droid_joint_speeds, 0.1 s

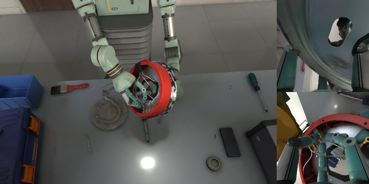R joints 46 -18 -7 95 151 127 0, 622 59 999, 50 53 -68, -86 43 -28, 16, tips 0 -16 147, 14 8 147, -14 8 146. L joints 26 9 -10 75 -88 80 -94, 559 18 936, 22 -94 25, 21 29 93, 19, tips 0 22 138, 13 -9 138, -13 -8 138. Torso joints 355. Camera 994 50 1664, -54 1 -84, 5 100 -2

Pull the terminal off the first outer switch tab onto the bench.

[0.01, 0.06, -0.09, -0.04, 0.12, -0.10, 0.14, 0.88, 0.000, 0.000, 0.000, 0.000, 0.000, 0.000, 0.000, 0.000, 0.000, 0.00, 0.00, 0.00, 0.01, 0.00, -0.01, 0.02, 0.97, 0.000, 0.000, 0.000, 0.000, 0.000, 0.000, 0.000, 0.000, 0.000, -0.005]
